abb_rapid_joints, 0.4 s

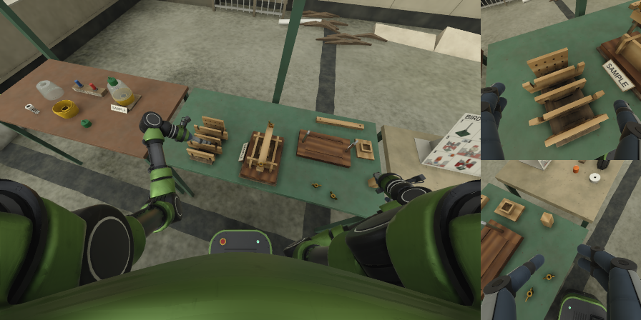R joints 65 -9 136 36 -91 98, 303 -559 243, 16 -50 -85, -95 -31 0, 50, tips 0 -34 146, 12 33 147, -12 33 147. L joints 17 16 92 54 -112 33, 627 221 179, 59 -37 -72, -64 -75 -14, 126, tips 0 87 138, 12 -86 139, -12 -86 139. Torso joints 708. Base. Head 0 62. Camera 97 0 875, 47 0 -88, 0 -100 0
T_ROB_R: MoveAbsJ [64.7,-8.8,136.5,35.9,-90.8,98.2], vmax, fine, tool0;
T_ROB_R: g_MoveTo 49.7;
T_ROB_R: Set_thumb [0.0,-33.8,145.5];
T_ROB_R: Set_index [11.5,33.0,146.6];
T_ROB_R: Set_middle [-11.5,33.0,146.6];
T_ROB_L: MoveAbsJ [16.6,16.2,91.7,53.5,-111.7,32.9], vmax, fine, tool0;
T_ROB_L: g_MoveTo 126.1;
T_ROB_L: Set_thumb [0.0,87.3,138.0];
T_ROB_L: Set_index [11.5,-86.3,139.1];
T_ROB_L: Set_middle [-11.5,-86.3,139.1];
Set_torso [708.0];
Set_base [0.0,0.0,0.0];
Set_head [0.1,61.9];

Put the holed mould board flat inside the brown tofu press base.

T_ROB_R: MoveAbsJ [64.6,-8.8,136.4,35.9,-90.7,98.2], vmax, fine, tool0;
T_ROB_R: g_MoveTo 50.3;
T_ROB_R: Set_thumb [0.0,-34.3,145.1];
T_ROB_R: Set_index [11.5,33.4,146.3];
T_ROB_R: Set_middle [-11.5,33.4,146.3];
T_ROB_L: MoveAbsJ [15.0,15.9,82.8,60.3,-93.9,28.5], vmax, fine, tool0;
T_ROB_L: Set_thumb [0.0,87.2,138.1];
T_ROB_L: Set_index [11.5,-86.2,139.2];
T_ROB_L: Set_middle [-11.5,-86.2,139.2];
